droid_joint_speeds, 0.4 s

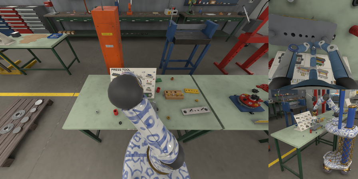R joints -65 34 -53 121 40 44 -80, 415 142 946, 0 0 -100, 39 92 0, 6, tips 0 -11 146, 9 5 146, -10 6 147. Torso joints 584. Base. Head 0 50. Camera 17 151 1604, 65 0 -76, 0 -100 0

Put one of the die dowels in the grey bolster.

[0.00, 0.02, 0.05, 0.06, 0.05, -0.13, -0.03, 0.98, 0.000, 0.000, 0.000, 0.000, 0.000, 0.000, 0.000, 0.000, 0.000, 0.000, 0.000, 0.000, 0.000, 0.00, 0.00]
